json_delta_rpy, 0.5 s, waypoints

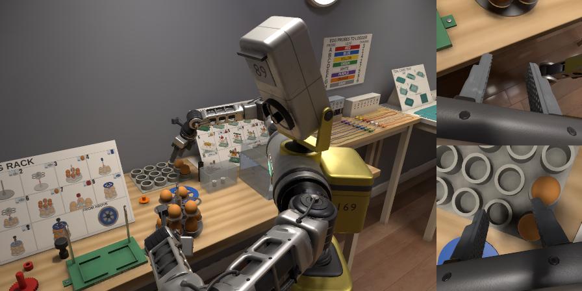R 460 -503 986, 43 -18 -88, -38 -92 0, 51. L 358 65 988, 2 -72 -69, -100 -3 0, 40. Base. Camera 197 770 1617, 6 -91 -41, -100 -7 0

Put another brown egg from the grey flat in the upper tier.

{"right": {"position": {"x": 2.2, "y": -60.7, "z": -11.0}, "rotation": {"roll": -0.3, "pitch": -0.2, "yaw": -16.7}}}
